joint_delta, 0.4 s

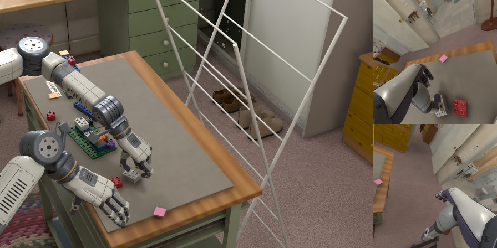R joints 94 31 -69 94 -117 94 -122, 616 -107 294, 0 0 -100, 100 0 0, 96, tips 15 -12 123, 21 106 124, 4 106 125, -13 107 122, -28 104 102. L joints 87 56 -100 91 78 -43 17, 634 276 62, 0 1 -100, -92 40 1, 25, tips 16 -19 107, 16 -75 107, 6 -43 74, -10 -41 66, -21 -39 60. Torso joints 695. Base. Camera 855 -947 1214, -5 79 -61, 100 9 4

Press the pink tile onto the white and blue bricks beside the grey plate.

R499501500501500499500500 L486329502370395468700501t500500500i500500500m500500500r500500500l501500500 B500500500
